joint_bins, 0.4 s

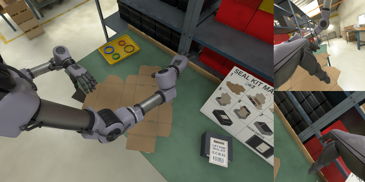R joints 19 12 60 -117 18 106, 673 -258 186, 56 -9 -82, 78 38 49, 96, tips 15 -12 123, 26 105 124, 5 106 125, -16 106 122, -40 102 103. L joints -21 2 98 -108 87 100, 217 17 175, -26 -56 -79, -28 82 -49, 96, tips 15 12 123, 26 -105 124, 5 -106 125, -16 -106 122, -40 -102 103. Torso joints 683. Base. Camera 152 -513 841, 33 41 -85, 72 -69 -6

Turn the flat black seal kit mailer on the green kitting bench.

158 103 99 71 153 149 255 128 128 128 128 128 128 128 128 128 128 128 128 128 128 128 128 128 128 128 128 128 255 128 128 128 128 128 128 128 128 128 128 128 128 128 128 128 128 128 128 128
